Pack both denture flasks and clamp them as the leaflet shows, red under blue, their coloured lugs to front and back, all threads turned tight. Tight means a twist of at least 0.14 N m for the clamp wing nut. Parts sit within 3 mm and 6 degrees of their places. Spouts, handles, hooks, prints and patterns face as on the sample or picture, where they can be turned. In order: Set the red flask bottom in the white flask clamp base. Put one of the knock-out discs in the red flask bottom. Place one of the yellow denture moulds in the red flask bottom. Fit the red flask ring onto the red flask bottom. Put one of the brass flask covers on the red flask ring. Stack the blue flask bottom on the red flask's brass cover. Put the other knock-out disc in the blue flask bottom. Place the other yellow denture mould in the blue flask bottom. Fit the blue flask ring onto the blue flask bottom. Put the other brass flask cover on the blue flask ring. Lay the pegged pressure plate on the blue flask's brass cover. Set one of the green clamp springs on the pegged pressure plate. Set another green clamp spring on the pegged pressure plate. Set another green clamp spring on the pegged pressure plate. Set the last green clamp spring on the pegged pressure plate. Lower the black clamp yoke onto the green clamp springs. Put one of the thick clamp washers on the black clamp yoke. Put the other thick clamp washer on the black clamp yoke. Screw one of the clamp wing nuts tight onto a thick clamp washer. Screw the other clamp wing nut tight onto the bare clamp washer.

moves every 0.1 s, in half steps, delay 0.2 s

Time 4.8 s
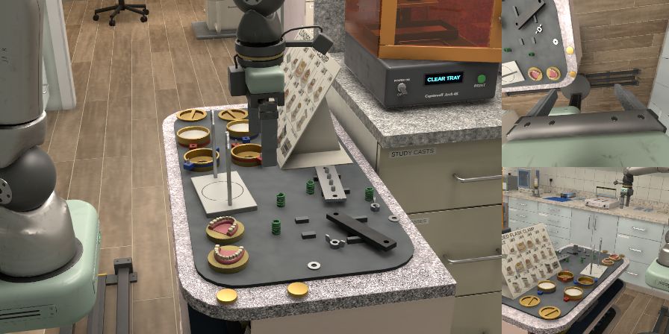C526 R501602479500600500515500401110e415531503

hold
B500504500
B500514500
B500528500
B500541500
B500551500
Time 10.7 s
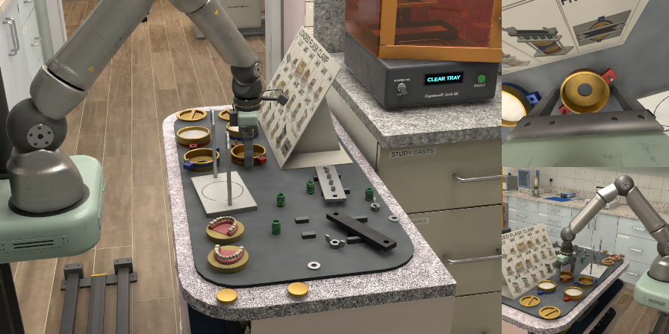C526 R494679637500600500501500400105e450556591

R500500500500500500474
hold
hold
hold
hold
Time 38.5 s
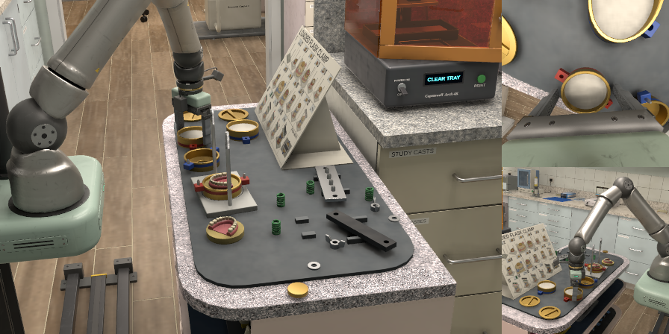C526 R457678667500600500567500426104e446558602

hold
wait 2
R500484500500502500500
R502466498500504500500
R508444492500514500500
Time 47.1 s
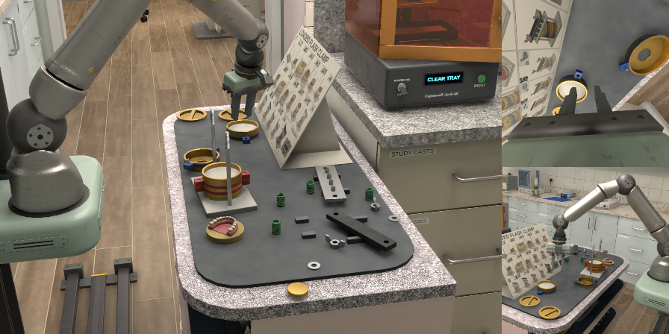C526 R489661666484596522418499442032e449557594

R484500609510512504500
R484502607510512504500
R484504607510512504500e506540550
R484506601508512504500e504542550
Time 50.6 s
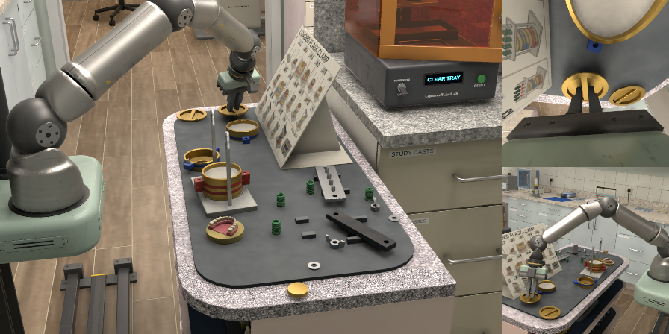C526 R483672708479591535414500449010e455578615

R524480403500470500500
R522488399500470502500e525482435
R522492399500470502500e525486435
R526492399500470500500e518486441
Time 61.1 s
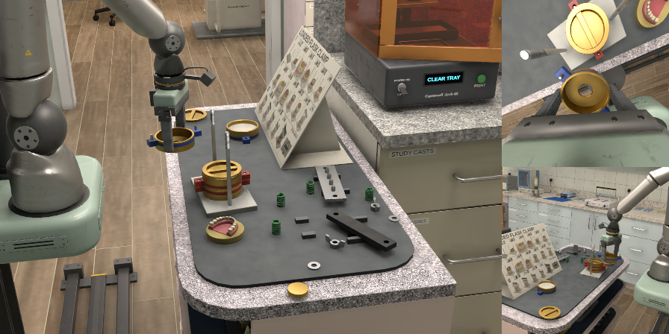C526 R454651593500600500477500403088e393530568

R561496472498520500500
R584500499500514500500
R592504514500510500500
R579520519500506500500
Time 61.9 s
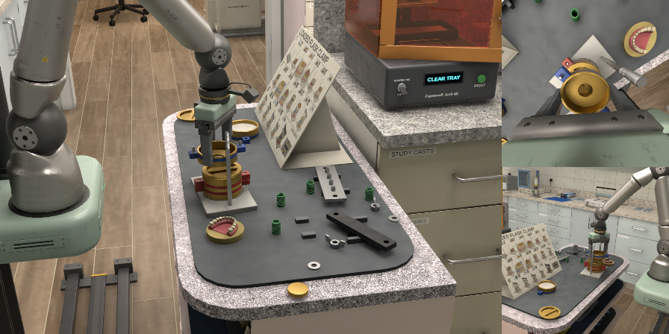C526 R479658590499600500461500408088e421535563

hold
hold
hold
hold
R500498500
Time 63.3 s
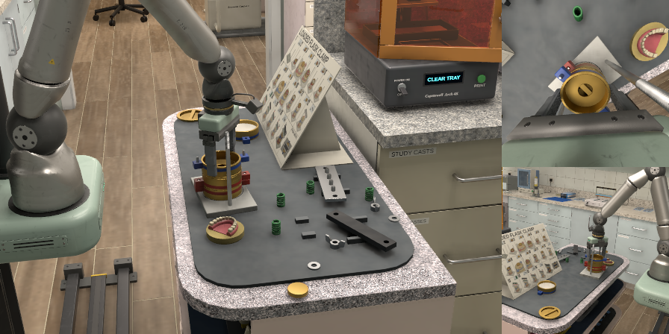C526 R480662590500600500462500408088e425536562

hold
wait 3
R500484500
R500468498
R502452494500502500500
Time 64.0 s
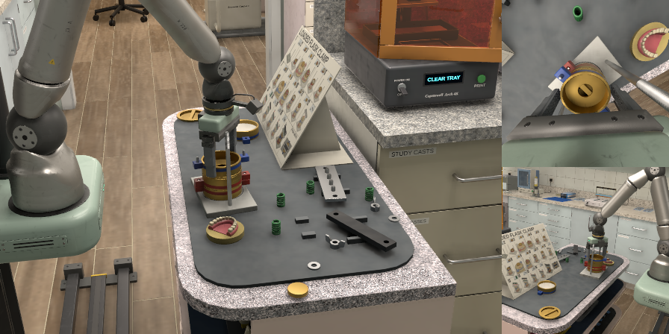C526 R480662590500600500462500408098e424536562

R506446488500504500500
R513456464500508500500
R522474439500512500500
R533494419500516500500
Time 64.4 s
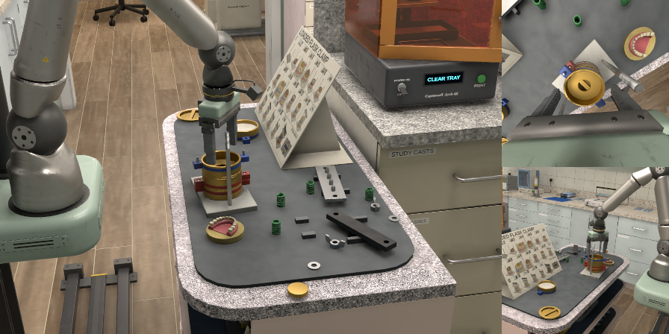C526 R481651587500600500460500408098e416533562

R535508411500516500496
R536516407500516500500
R536518407500518500489
R538520409500518500500
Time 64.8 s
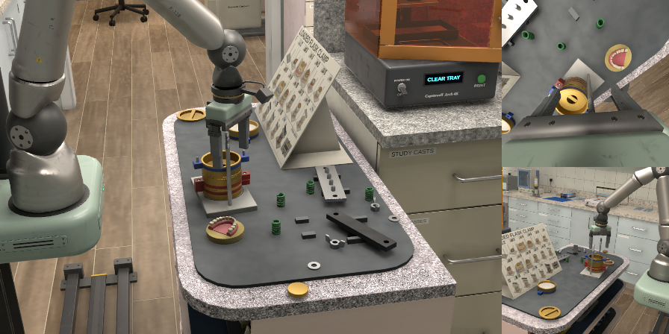C526 R488651570500600500449500414094e420535557

R538522409500516500489
R536522407498516500500e536522457
R536520407498516500489
R536520409500516500500
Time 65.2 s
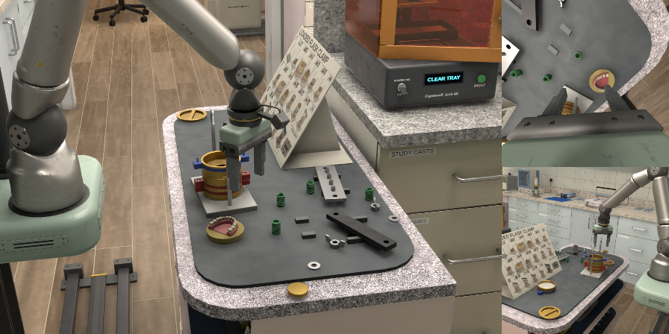C526 R496655549500600501438500421071e428539549

R536520409500518500491
R536522409498518498500
R536522409498516498500
R538520409500516500500
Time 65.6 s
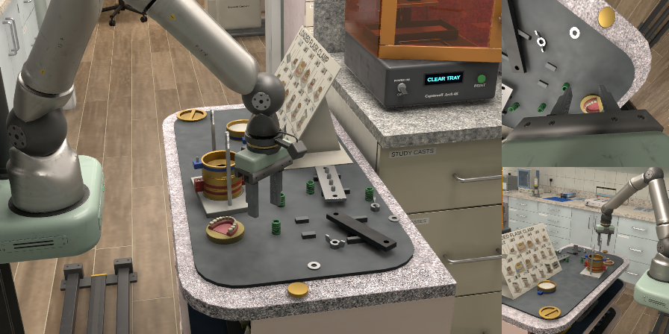C526 R505660529499600501428500430051e437545540

R536520409500516500500
R533524417500516500500
R527528429498514500500
R518528455498510498500
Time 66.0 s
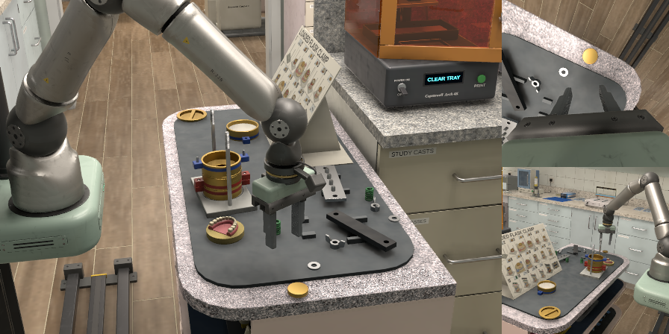C526 R513665509499600501420500440051e445554530

R509524478e511518480
R502514492500502500500e504510488
Re500504496
R500500502
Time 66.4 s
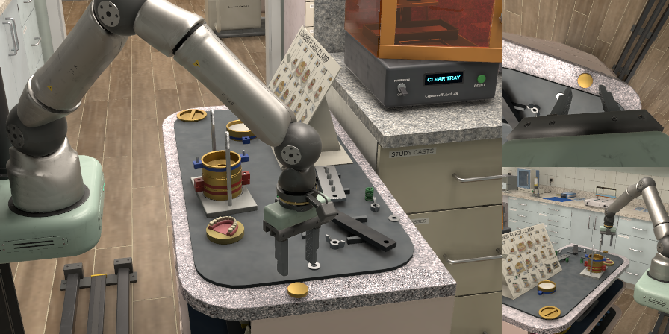C526 R516670500500600500417500445051e448559526

hold
hold
R500510500
R502524500
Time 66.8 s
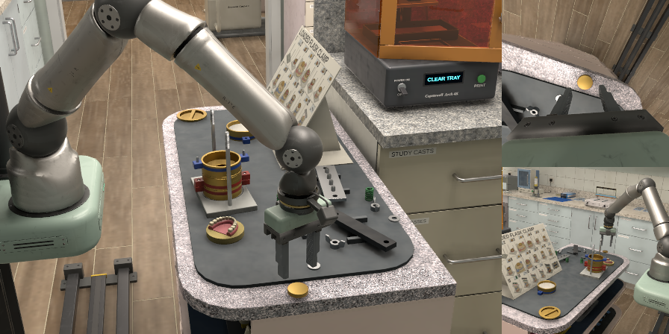C526 R516671500500600500416500445051e448559526

R502538500
R502546498
R500540498
R500526500
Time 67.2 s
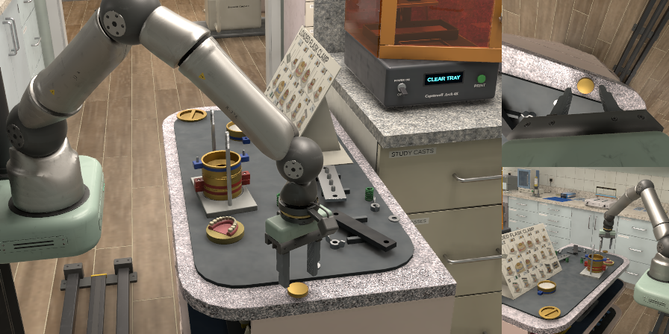C526 R517678500500600500417500445051e451563525

R498512500
R500504500
hold
R500500500500500500476
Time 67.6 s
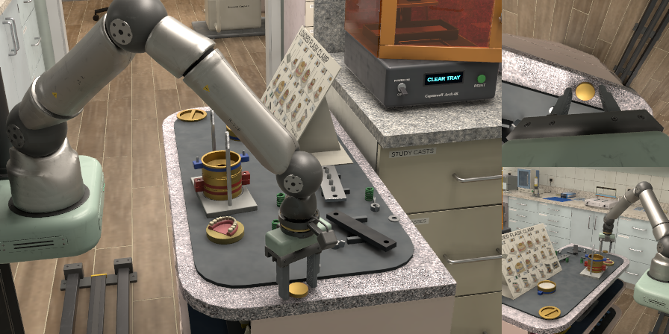C526 R516682500500600500417500445051e452564524

hold
hold
hold
hold
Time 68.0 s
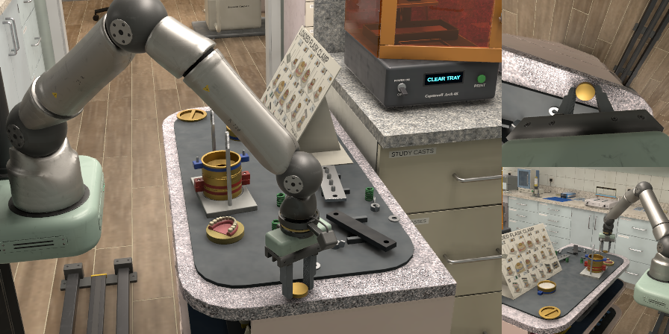C526 R516682500500600500417500445036e452564524

hold
R500482500
R500462502
R500438512500496500500
R497422526500492500500
R494422550500492500500
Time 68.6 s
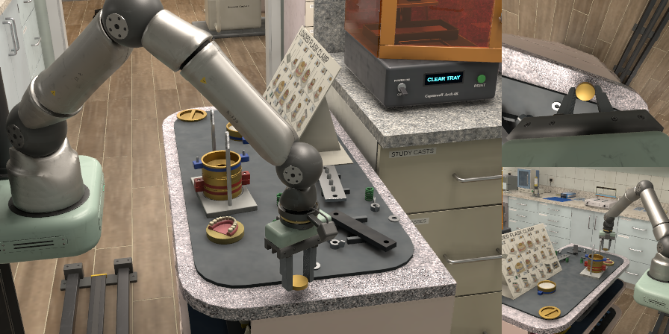C526 R516674501500600500417500444036e449560526

R491434572500492500500
R491456590500492500500
R488472600500492500500
R488482604500492502500e480474539
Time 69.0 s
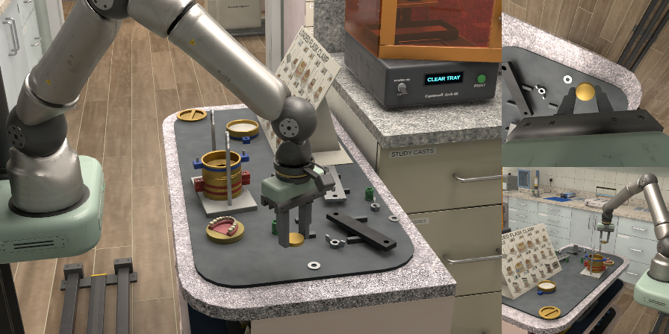C526 R514660516500600500421500439036e442550536

R488486604500492502500
R486488602502492500500
R486486604502490500500
R484486603500492500500
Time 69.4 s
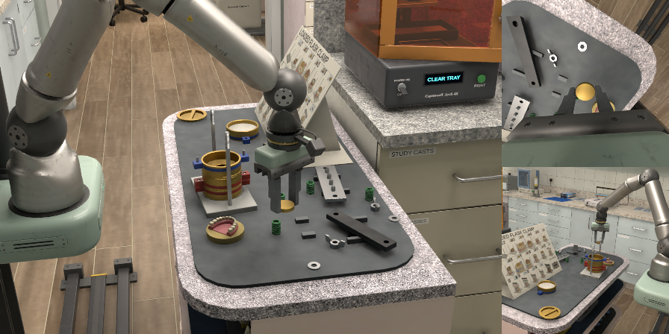C526 R511657539500600500425500434036e438545545

R482486603500492500500
R478486601500492500500
R474486599500492500500
R468484599502492500500
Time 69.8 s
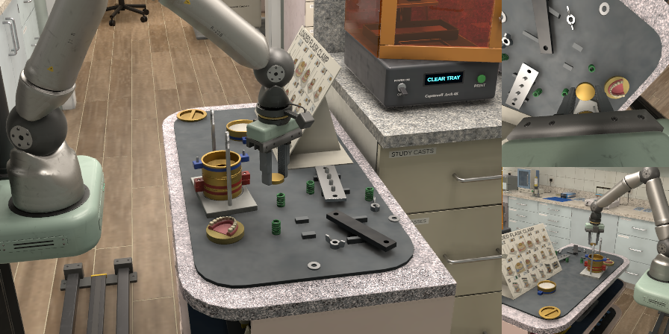C526 R507653561500600500429500429036e434541554

R460484595502492500500
R449484586500492500500
R437486574500492500500
R428490549500492500500
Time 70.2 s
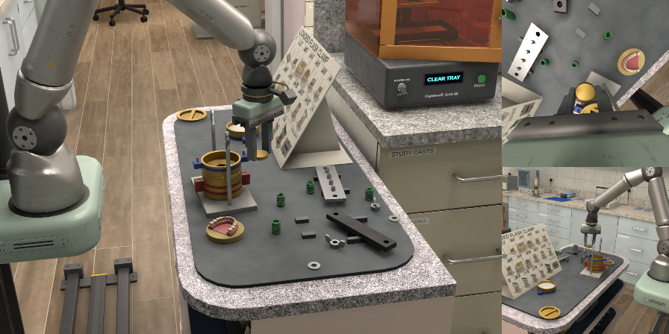C526 R498650582500600500434500425036e428538562

R425500525500492502500
R440526512502494502500
R460548506500494500500
R480550503
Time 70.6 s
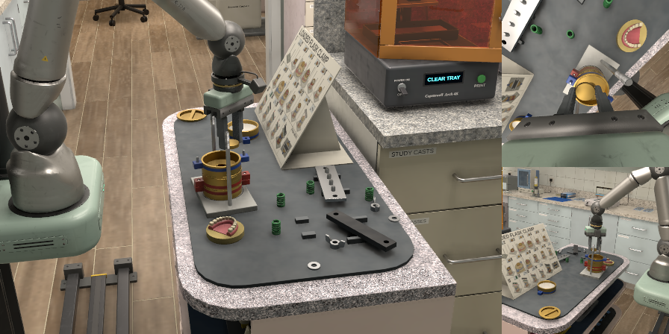C526 R482651589500600500438500421036e418534565

R492536502500498500500
R498518500
R500506500
hold
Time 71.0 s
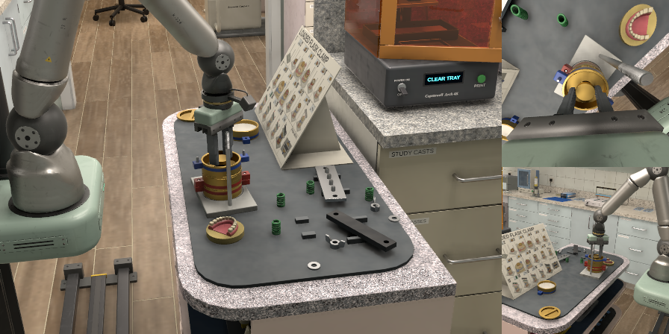C526 R480660590500600500440500420036e422535565

hold
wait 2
R500502498
R500506498
R500508500
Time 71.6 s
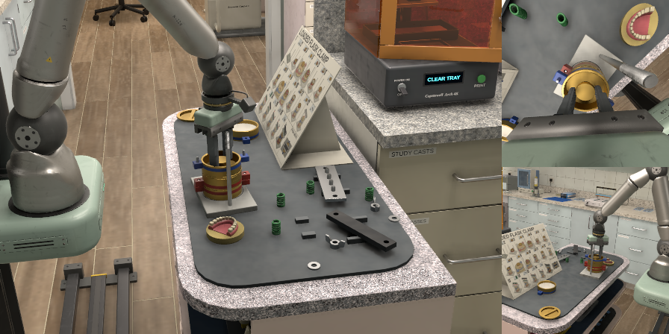C526 R480660590500600500440500420036e422536565

R500508500e510504492
R500508500
R500508500
hold
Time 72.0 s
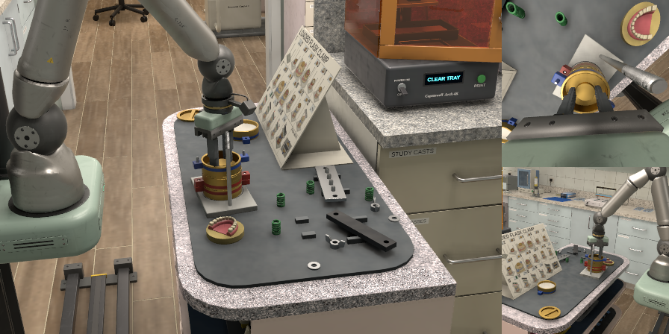C526 R480662590500600500440500420036e424536564

hold
hold
R500500500500498500510
R500500500500498500509
R500500500500500500500
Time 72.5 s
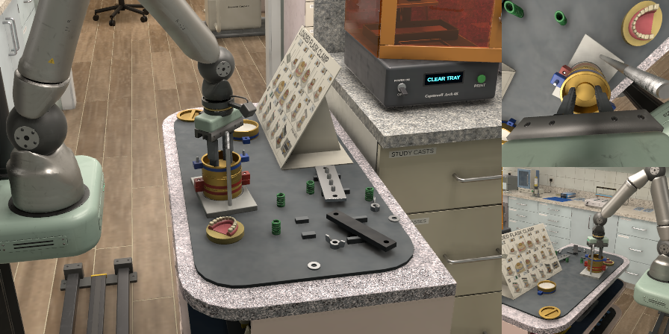C526 R480662590500600500440500420037e425536564

hold
hold
hold
R500484500
R500466500500502500500
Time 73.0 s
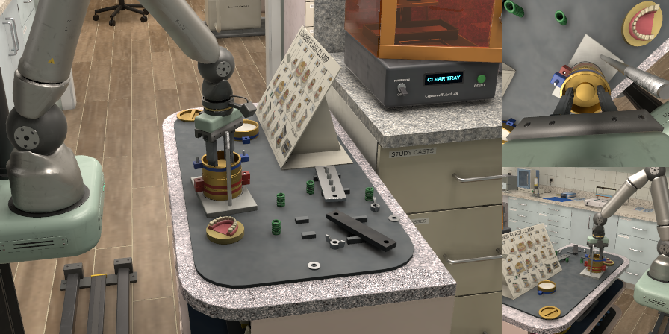C526 R480662590500600500441500420045e425536564

R496448496500516500500
R490440492500530500500
R473452479500540500500
R459472466500546500503
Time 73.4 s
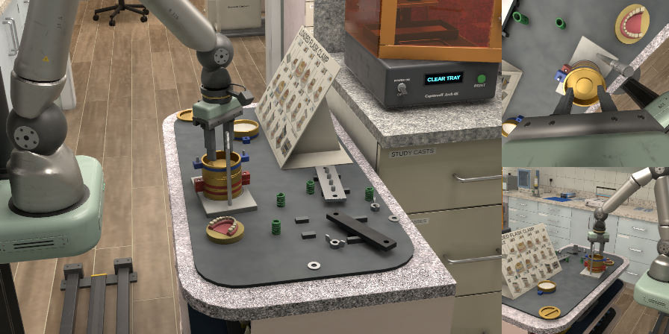C526 R478652589500600500431500427045e415533564

R452492456500550500500
R452506448500552500507
R464512441500552502500
R481512433500552502508
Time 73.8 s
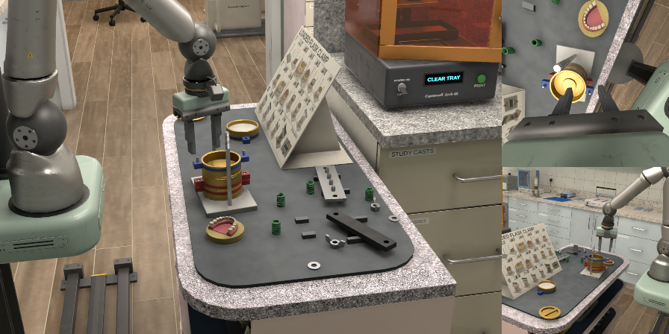C526 R469649580501600500409500458055e402531565

R501512430500550500500
R517510431500550500507
R531512435500552500500
R540512440500552500503
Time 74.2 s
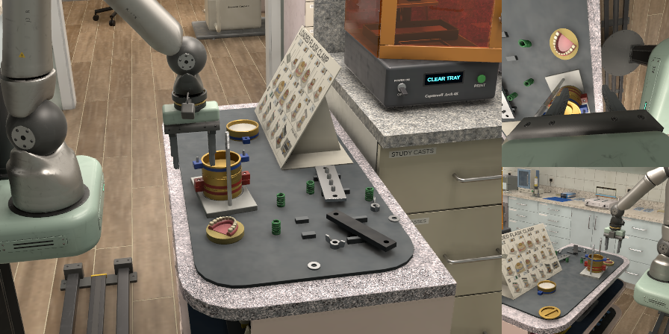C526 R468652564500600501400500496070e403531563

R542514442498552500500
R542520446498550500500
R536534455500550500500
R527544467500546500500
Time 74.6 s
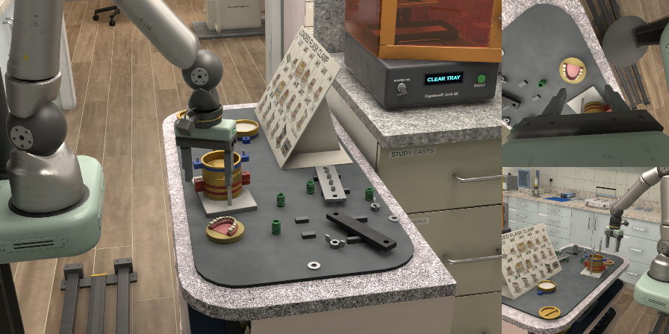C526 R477655552500600500407500536073e413533558

R515540483500532500500
R504530494498518498500
R500516498498508498500
R500506500
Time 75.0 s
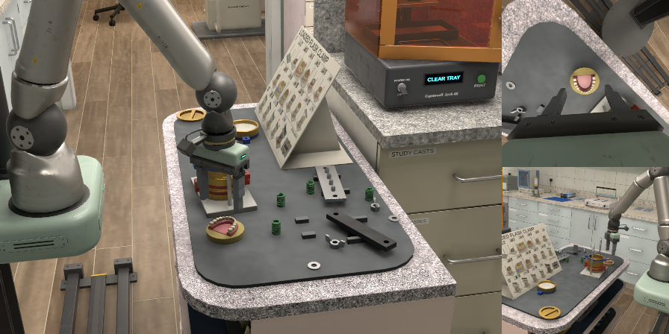C526 R481664547500600500419500559073e423536555

hold
hold
hold
R500510498500498500500
R500522498500496500500
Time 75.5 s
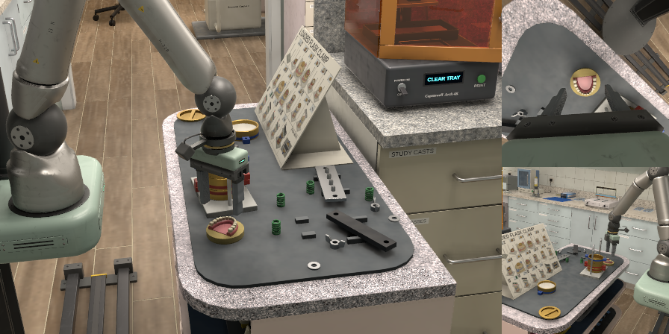C526 R481665547500600500420500559073e424536555

R502538498
R500546498500498500500
R500540500
R500526500
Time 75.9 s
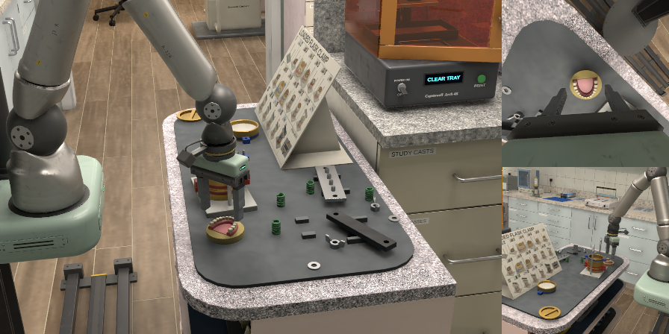C526 R481671546500600500418500558073e430539554

R500512500
R500504500
hold
R500500500500500500472
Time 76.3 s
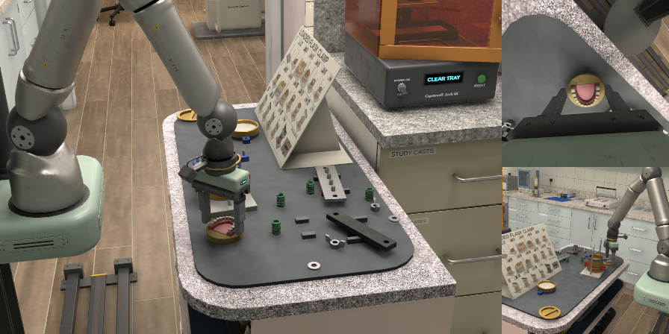C526 R481676546500600500418500558073e433541553

hold
hold
hold
hold
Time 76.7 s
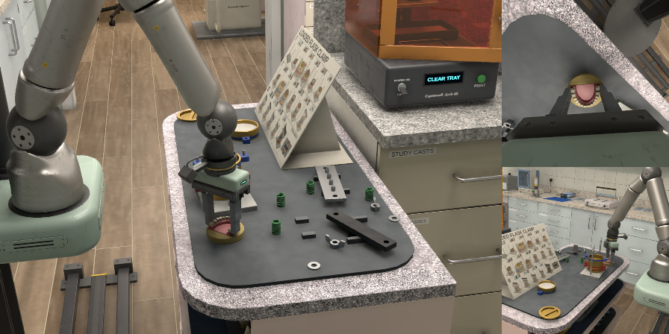C526 R481676546500600500418500558053e433541553

hold
R500486500500498500500e486494493
R500468500500492500500
R498452500500472500500
R498440504500452500500
R496430506500438500500
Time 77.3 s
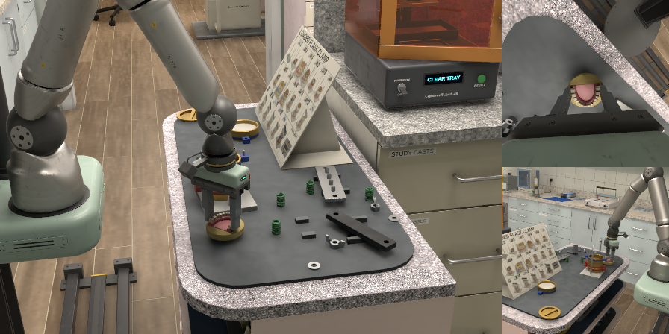C526 R481671546500600500415500553053e427538553

R492424512500430502500
R483424521500428502500
R475432531500428500500
R464452545502428500500
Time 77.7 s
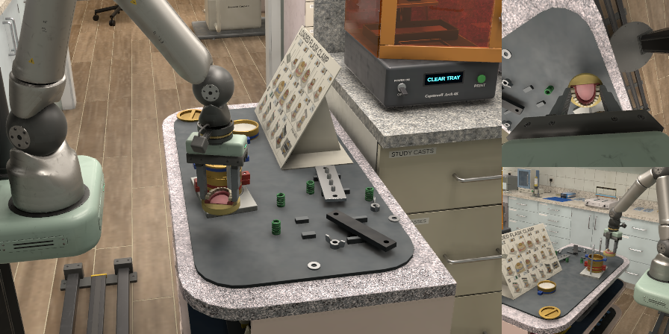C526 R480655548500600500400500507053e413533556

R458472556500428502500
R457484564500428502500
R461488569500428500500
R475490573502428500500
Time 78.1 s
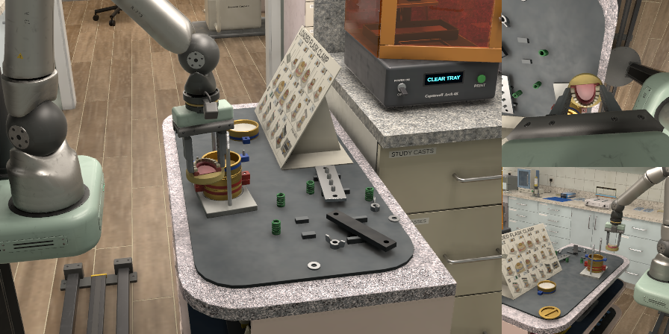C526 R471646559500600500412500453053e399530563

R493490578502428502500
R517490575500428502500
R537492567500428500500
R552496558502430500500
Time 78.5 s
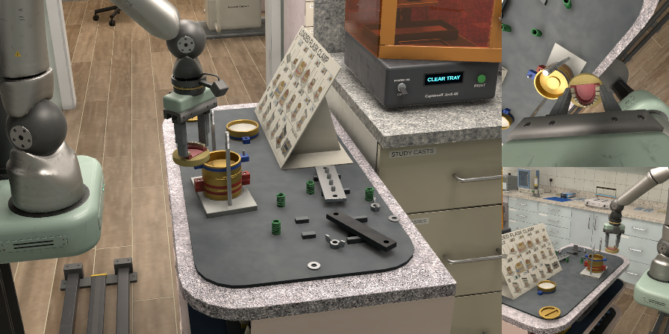C526 R467643575500600500450500413053e397530566

R556504548502432500500
R547520536500438498500
R533534523500448498500
R516534513500464500500
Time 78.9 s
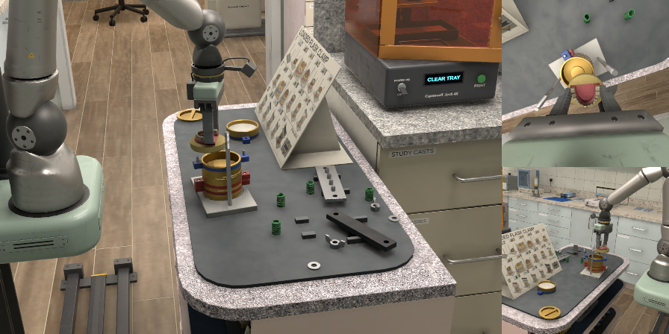C526 R478644588499600500502500400053e411532564

R506526504500478500500
R500514500500490500500
hold
R500500500500500500500
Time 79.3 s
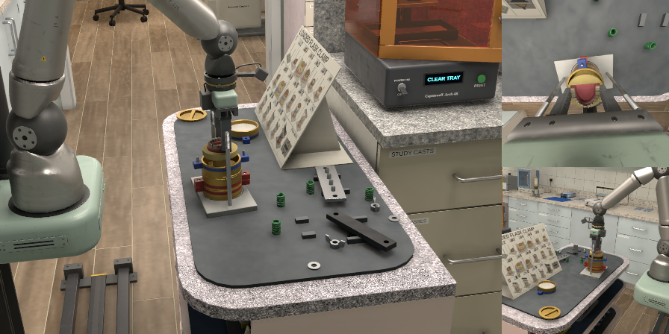C526 R481650590500600500527500404053e417534563

hold
hold
R500502500
R500506500500502500500
R500508502
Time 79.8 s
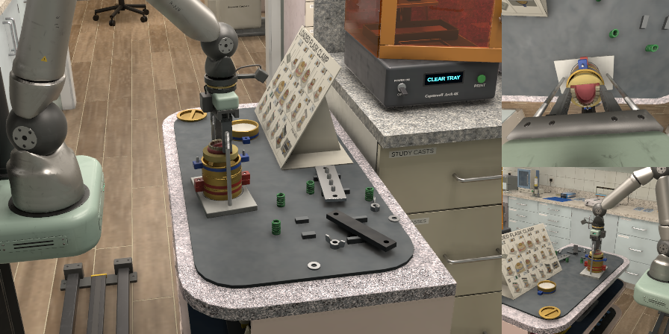C526 R481650590500600500527500404053e418534563

R500508502
R500508500
R500510500
R498510500
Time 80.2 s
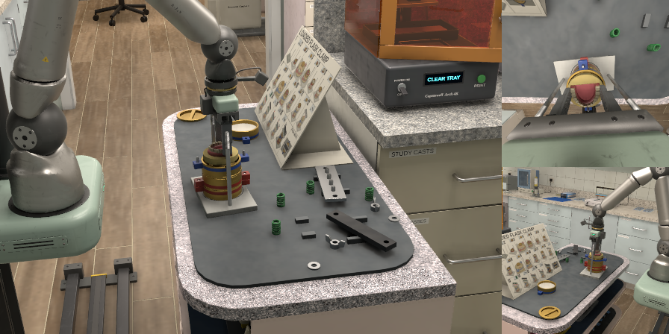C526 R481652590500600500526500403053e419534563

R500508500
R500508500e508502492
R500508500
R500508500
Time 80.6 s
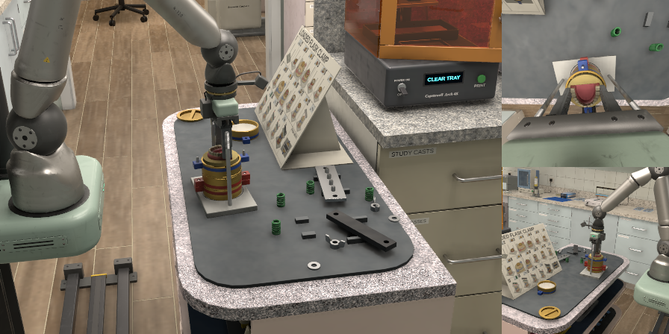C526 R481654591500600500526500403053e421535563

R500508500
R500510500
R500510500
R500506500
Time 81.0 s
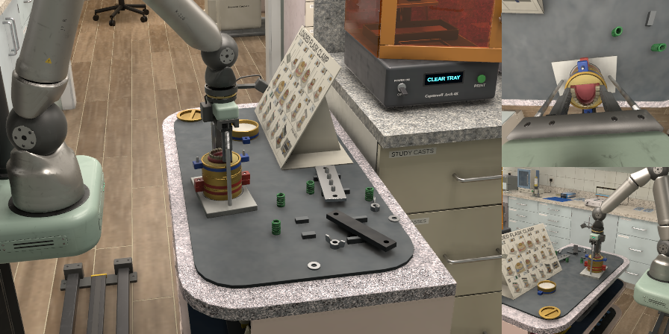C526 R481656590500600500526500403053e422535562

hold
hold
R500500500500500500511
hold
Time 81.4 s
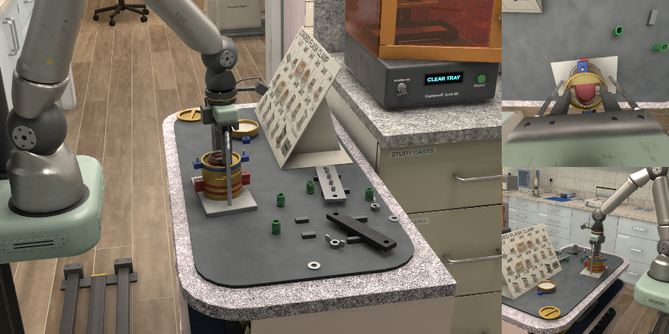C526 R481657590500600500526500403053e423536562

hold
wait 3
R500486500
R502470502
R510460508500498500500
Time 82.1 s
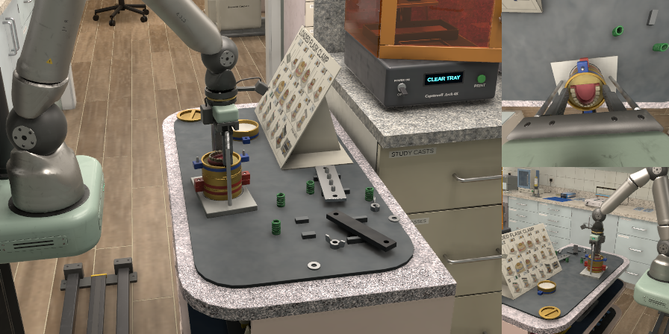C526 R481657590500600500526500403064e422535562

R521462517500494500500
R541478536500490500500
R554500556500486500500
R553514576500484500500
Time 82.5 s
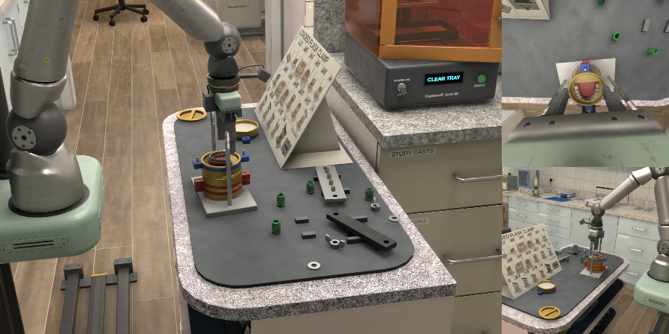C526 R485649593500600500529500404064e422535563

R539516590500484500509
R524518597500486500500
R514520599500486500514
R506518600500484498500
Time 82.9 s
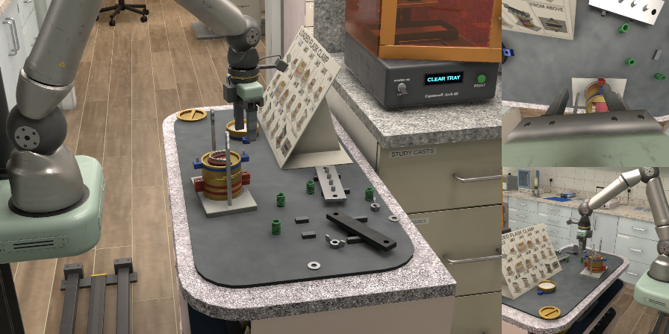C526 R495652611499600500540500408073e437542568

R500516600502484498510
R496516602502486500500
R494518600500486500510e536536547
R490518602500484500500
